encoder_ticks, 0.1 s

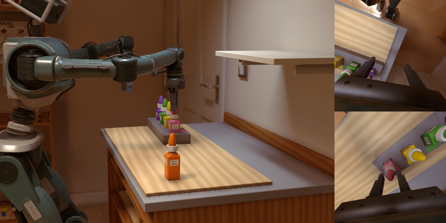R joints 89 7 -81 60 -95 96 -110, 555 -18 1012, 0 1 -100, 29 96 1, 34. L joints 92 67 -78 123 -82 100 -107, 369 271 1049, 1 -1 -100, -28 96 -1, 80. Torso joints 415. Base. Camera 358 -1782 1320, 9 98 -18, 100 -10 0
3056,2126,1125,2735,964,3146,795,34,3089,2810,1160,3445,1111,3189,829,80,415,0,0,2048

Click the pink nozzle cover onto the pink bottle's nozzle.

3084,2140,1140,2755,983,3176,803,74,3090,2809,1160,3445,1111,3189,830,80,415,0,0,2048
